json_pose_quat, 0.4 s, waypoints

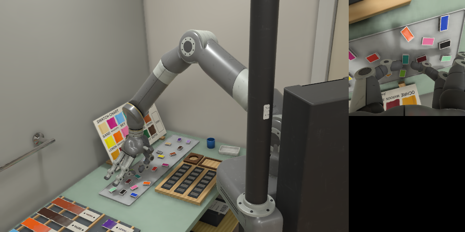R 577 355 32, -4 10 -99, -41 90 10, 18, tips 0 -22 158, 30 122 160, 0 19 160, -30 123 158. Base. Camera -659 500 843, 88 -23 -41, -28 -96 -6
{"arm": {"position": [0.577, 0.355, 0.032], "rotation": [0.010, 0.213, -0.976, -0.052], "gripper": 0.018, "thumb": [0.000, -0.022, 0.158], "index": [0.030, 0.122, 0.160], "middle": [0.000, 0.019, 0.160], "ring": [-0.030, 0.123, 0.158]}, "base": [0.000, 0.000, 0.000]}

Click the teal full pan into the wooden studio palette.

{"arm": {"position": [0.576, 0.356, 0.015], "thumb": [0.000, -0.020, 0.158], "index": [0.030, 0.125, 0.156], "middle": [0.000, 0.018, 0.160], "ring": [-0.030, 0.125, 0.156]}}
